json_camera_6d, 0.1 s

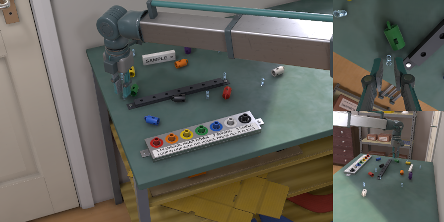R -127 -62 1602, 5 74 67, 84 33 -42, 17. Base. Camera 1059, -5 -74 -67
{"arm": {"position": [-0.127, -0.062, 1.602], "rotation": [0.533, -0.585, 0.611, 0.845, 0.328, -0.423], "gripper": 0.017}, "base": [0.000, 0.000, 0.000]}

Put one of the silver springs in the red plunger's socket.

{"arm": {"position": [-0.126, -0.055, 1.609], "rotation": [0.549, -0.577, 0.605, 0.835, 0.339, -0.434], "gripper": 0.017}, "base": [0.000, 0.000, 0.000]}
